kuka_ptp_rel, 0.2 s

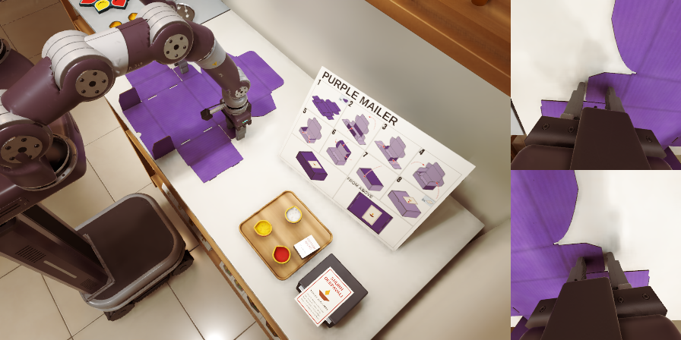R joints 1 71 12 71 9 27 -5, 524 -179 14, 0 7 -100, -5 -100 -7, 40. L joints -1 73 12 66 9 30 -10, 541 167 15, 0 -7 -100, -5 -100 7, 40. Torso joints 805. Base. Camera 167 -734 917, 30 39 -87, 78 -62 -1

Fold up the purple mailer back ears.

R: PTP_REL {A1 -0.72, A2 -0.06, A3 0.06, A4 0.08, A5 0.03, A6 -0.12, A7 0.69}
R: GRIP(40.0)
L: PTP_REL {A1 -0.70, A2 -0.14, A3 0.12, A4 0.18, A5 0.04, A6 -0.20, A7 0.65}
